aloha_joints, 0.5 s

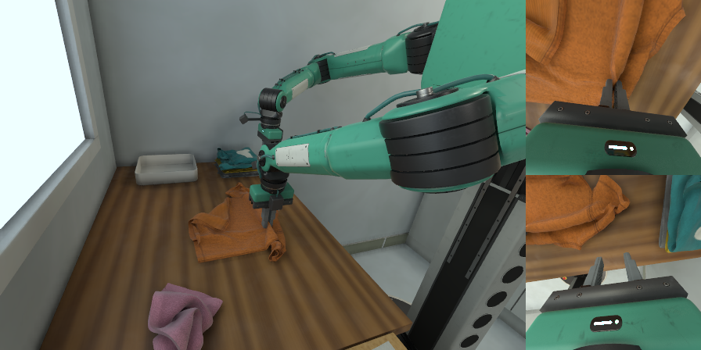R joints 64 65 -86 110 72 -76 38, 498 -361 910, 0 -1 -100, 15 -99 1, 39. L joints 71 0 -108 73 76 -63 -3, 538 -121 810, 1 -9 -100, -99 -15 0, 5. Torso joints 741. Base. Camera 697 457 1227, -21 -89 -41, -98 19 8
[1.233, -0.003, -1.883, 1.266, 1.324, -1.096, -0.049, 0.05, 1.113, 1.139, -1.504, 1.928, 1.253, -1.318, 0.671, 0.35, 0.741, 0.000, 0.000, 0.000]

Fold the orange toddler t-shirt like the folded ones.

[1.242, 0.000, -1.877, 1.281, 1.327, -1.105, -0.042, 0.00, 1.113, 1.139, -1.504, 1.928, 1.253, -1.318, 0.671, 0.35, 0.741, 0.000, 0.000, 0.000]
